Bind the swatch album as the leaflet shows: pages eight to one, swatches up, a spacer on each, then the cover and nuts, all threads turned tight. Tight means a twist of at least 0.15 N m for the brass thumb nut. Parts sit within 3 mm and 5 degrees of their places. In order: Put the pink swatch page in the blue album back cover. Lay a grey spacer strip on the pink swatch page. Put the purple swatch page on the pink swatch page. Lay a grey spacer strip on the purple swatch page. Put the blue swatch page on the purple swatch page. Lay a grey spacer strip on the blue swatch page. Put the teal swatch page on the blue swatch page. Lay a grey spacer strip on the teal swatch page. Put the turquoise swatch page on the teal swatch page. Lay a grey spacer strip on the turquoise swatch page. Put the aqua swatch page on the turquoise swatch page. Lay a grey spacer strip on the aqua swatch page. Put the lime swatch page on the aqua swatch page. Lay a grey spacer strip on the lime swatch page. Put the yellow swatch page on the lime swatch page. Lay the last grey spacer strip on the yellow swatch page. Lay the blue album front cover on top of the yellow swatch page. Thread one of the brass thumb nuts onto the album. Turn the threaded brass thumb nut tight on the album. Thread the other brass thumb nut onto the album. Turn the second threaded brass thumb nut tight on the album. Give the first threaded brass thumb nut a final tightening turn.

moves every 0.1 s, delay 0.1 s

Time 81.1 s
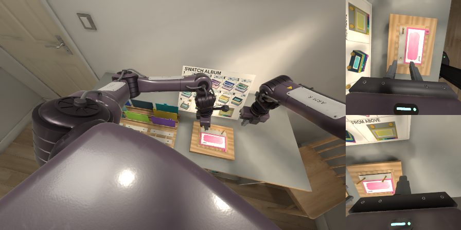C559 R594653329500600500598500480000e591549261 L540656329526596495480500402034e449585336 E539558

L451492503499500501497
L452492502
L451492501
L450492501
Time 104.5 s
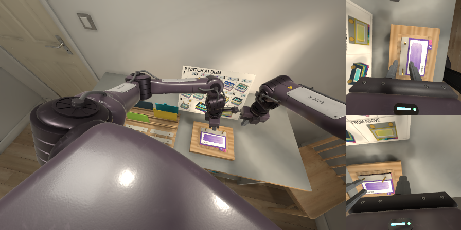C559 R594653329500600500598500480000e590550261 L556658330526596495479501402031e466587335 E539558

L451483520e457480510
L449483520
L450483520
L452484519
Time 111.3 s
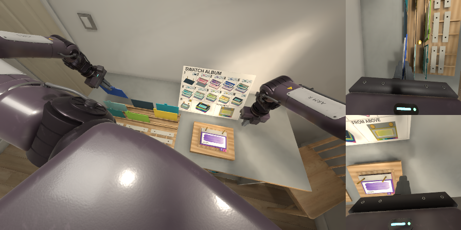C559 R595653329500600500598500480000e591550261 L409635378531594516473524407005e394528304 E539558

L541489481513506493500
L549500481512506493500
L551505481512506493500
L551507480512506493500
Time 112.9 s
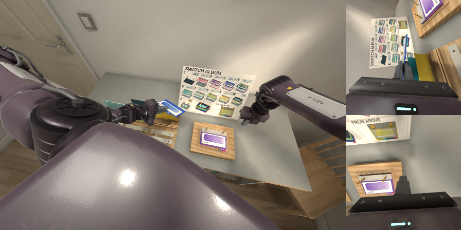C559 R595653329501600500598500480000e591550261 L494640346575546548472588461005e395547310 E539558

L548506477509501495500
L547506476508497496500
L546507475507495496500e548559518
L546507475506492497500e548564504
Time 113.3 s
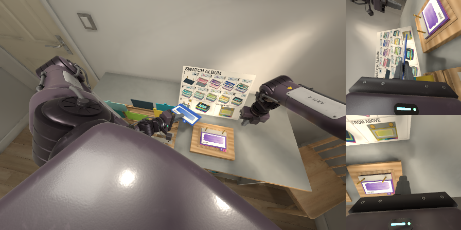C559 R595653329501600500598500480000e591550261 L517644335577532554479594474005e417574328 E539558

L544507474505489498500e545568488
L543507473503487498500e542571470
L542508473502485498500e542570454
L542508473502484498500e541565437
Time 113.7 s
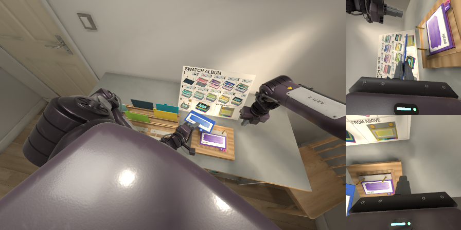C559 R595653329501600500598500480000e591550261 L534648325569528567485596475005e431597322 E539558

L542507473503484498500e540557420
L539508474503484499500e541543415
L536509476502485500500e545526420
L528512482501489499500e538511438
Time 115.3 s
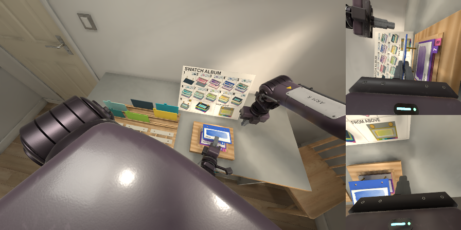C558 R594653330500600500598500480000e590550262 L557659312545523586495597476005e458624270 E539558

L499503499e500500492
L499504499e501500492
Le501500495
L500501499
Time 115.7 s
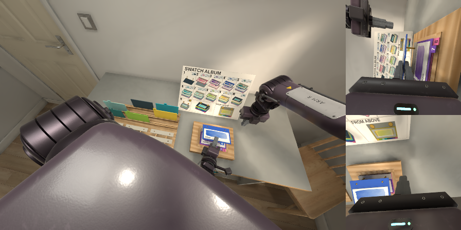C558 R594653330500600500598500480000e590550262 L557660312545523586495597476005e457624267 E539558

hold
hold
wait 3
L499499501
L498500502
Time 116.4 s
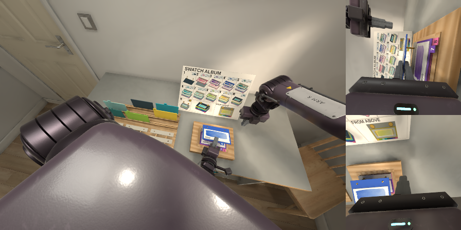C558 R594653330500600500598500480000e590550262 L557660312544524586495597476005e457624267 E539558

hold
hold
hold
L499500500
L499502499e502499493
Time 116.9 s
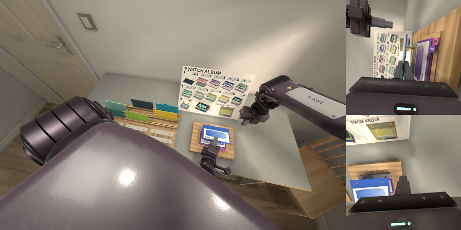C558 R594653330500600500598500480000e590550262 L557660313545523586495597477005e457624267 E539558

L499510499e503499488
L499518499
L499520499500500500500
L499516499500500500510
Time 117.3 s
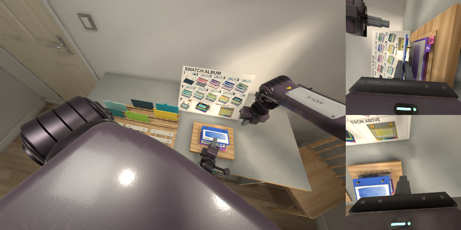C558 R594653330500600500598500480000e590550262 L557666313545523586495597477005e459624264 E539558

L499509499500500500508
hold
hold
hold
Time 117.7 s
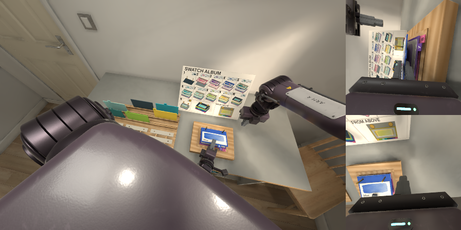C558 R594653330500600500598500480000e590550262 L557670313545523587495597477015e459624263 E539558

hold
hold
hold
L497499490
L494499480500500500520e498498485
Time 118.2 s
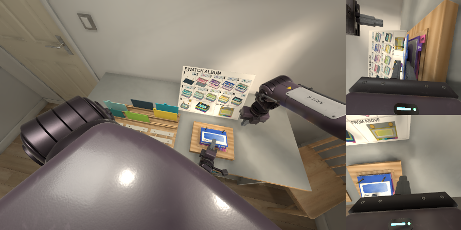C558 R594653330500600500598500480000e590550262 L556670312544523587495597477013e459624262 E539558

L490496477499501500500e489498481
L484492482498502500500e477498487
L473484493495505501500e456497504
L464478501492509503500
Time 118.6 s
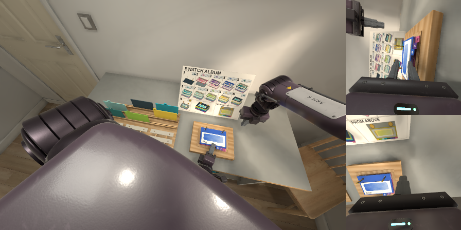C558 R594653330500600500598500480000e590550262 L552668305546525585494597475031e453623257 E539558

L460481505490511504500
L461487504488512506500
L466494502488513507500
L470499500488513507500
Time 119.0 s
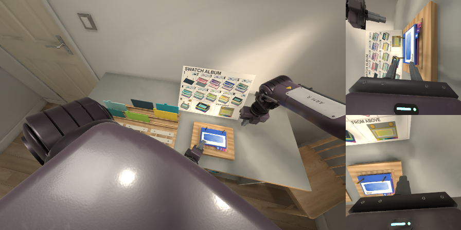C558 R595653330500600500598500480000e591550262 L535660305557543570481590460033e421615271 E539558

L473502500488513508500
L474504500488512508500
L473505500488512508500
L472504500487511508500
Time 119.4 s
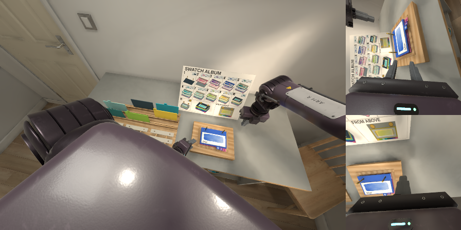C558 R595653330500600500598500480000e590550262 L523662306562561549462578450033e405600288 E539558

L470504501486509509500
L469505502485506509500
L469505504484502509500
L470505506484499509500
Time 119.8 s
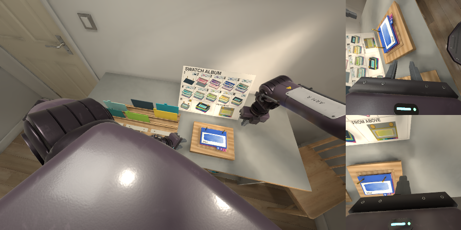C559 R595653330501600500598500480000e591550261 L509664307558577526447560440033e399578307 E539558

L472505508484495509500
L475505509485491508500
L478504509487488508500
L480504509488487507500
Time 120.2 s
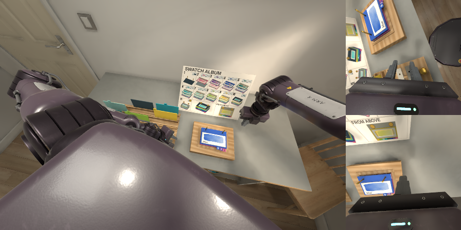C559 R595653329500600500598500480000e591550261 L497666310545588512447538424033e399565315 E539558

L482504509488486507500
L483504508488486507500
L483503508488486507500
L483503508489486507500
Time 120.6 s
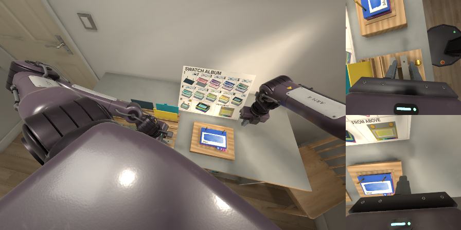C559 R595653329501600500598500480000e591550261 L490668314535593505460520411033e400563316 E539558

L482507508490487507500
L481512507491488506500
L483516505494493503500
L487517502498498501500
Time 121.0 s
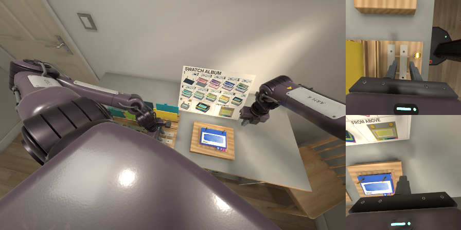C559 R595653329500600500598500480000e591550261 L482671318526596496478502403033e401563317 E539558

L493511500
L498503499
hold
hold
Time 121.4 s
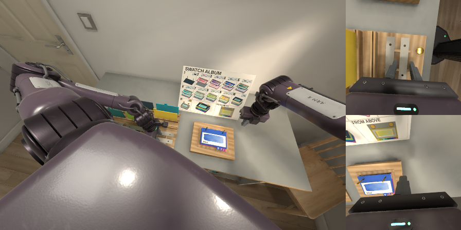C559 R595653329501600500598500480000e591550261 L479676319525597495479500402033e400564316 E539558

hold
hold
L501506498
L502512498500499500500
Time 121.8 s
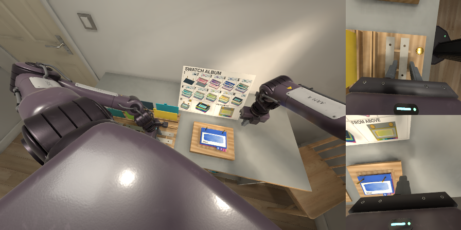C559 R595653329500600500598500480000e591550261 L479676319525597495479500402033e400564316 E539558

L501514498
L501513498
L501510499
L500506499500500500467
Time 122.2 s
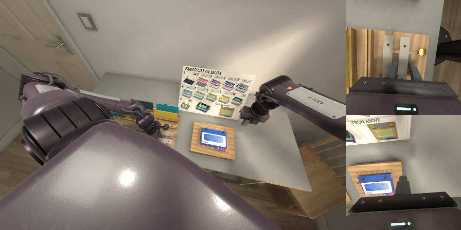C559 R595653329500600500598500480000e591550261 L480683319525597495480500402033e401572314 E539558

L499503499
L500501499
hold
L500500498
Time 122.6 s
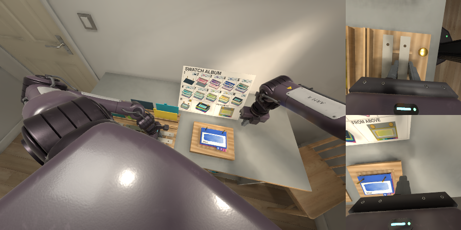C559 R595653329501600500598500480000e591550261 L480684319525597495480500402026e401573313 E539558

hold
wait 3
L500488498
L503477498
L516473496
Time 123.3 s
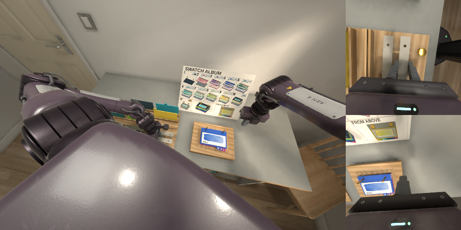C559 R595653329501600500598500480000e591550261 L480679319525597495480500402026e401569315 E539558

L531474492
L541478490
L545482490
L547483489
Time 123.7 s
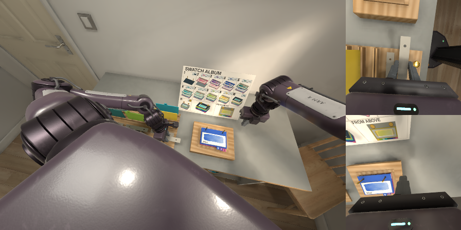C559 R595653329501600500598500480000e591550261 L494671316525597495480500402026e404576315 E539558

L547484490
L548485492e548535512
L549486496e553520522
L549488501e555507527
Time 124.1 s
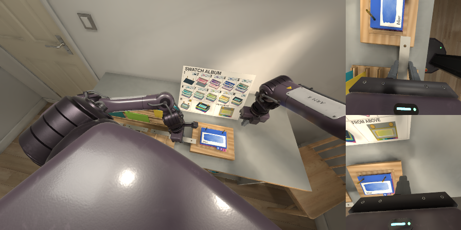C559 R595653329501600500598500480000e591550261 L515664313526597495480500402026e420595317 E539558

L549490506e554498527
L548492511e552491526
L547493514e550485523
L546495517e548481520
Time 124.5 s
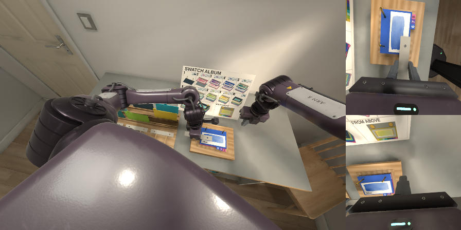C559 R594653329501600500598500480000e590550261 L536661316525597495480500402026e443595328 E539558

L545496520e546482514
L543496520e542489506
L537498517
L524505510
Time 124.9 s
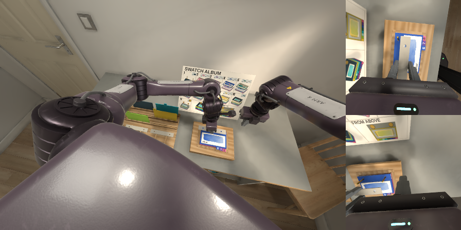C559 R594653329500600500598500480000e590550261 L557660326525597494480499402026e466588334 E539558

L511511504
L503508500
L500502499
hold
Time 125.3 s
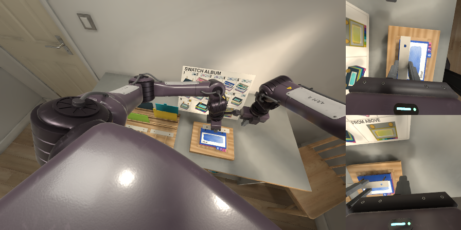C559 R594653329500600500598500480000e590550261 L560663328525597495480500402026e469589333 E539558

hold
L501500501
L502501502
hold
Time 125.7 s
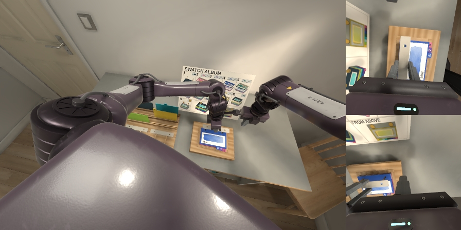C559 R594653329500600500598500480000e590550261 L560663328525597495480500402026e469589333 E539558

hold
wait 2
L499500500
L499501501
L499502500
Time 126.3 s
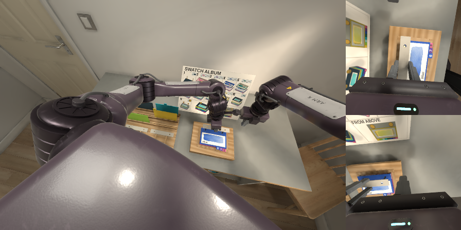C559 R594653329500600500598500480000e590550261 L560664329525597495480500402026e469589333 E539558

L500503499
L500504499
L500503499
L500503499
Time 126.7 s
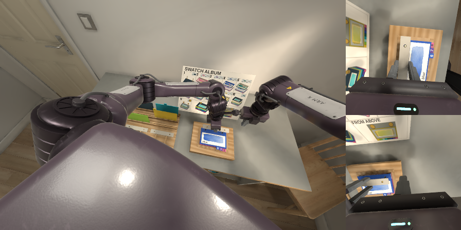C559 R594653329500600500598500480000e590550261 L560665329525597495480500402026e469589333 E539558

hold
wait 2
L499499498
L499501498
L499508498
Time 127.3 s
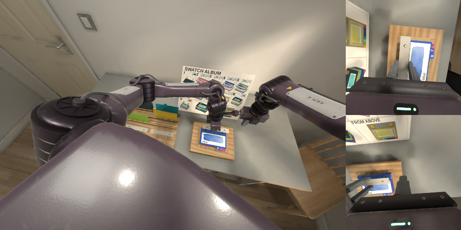C559 R594653329500600500598500480000e590550261 L560666329525597495480500402026e469590332 E539558

L500516498
L500518498
L500514499501500500510
L500507499501500500508
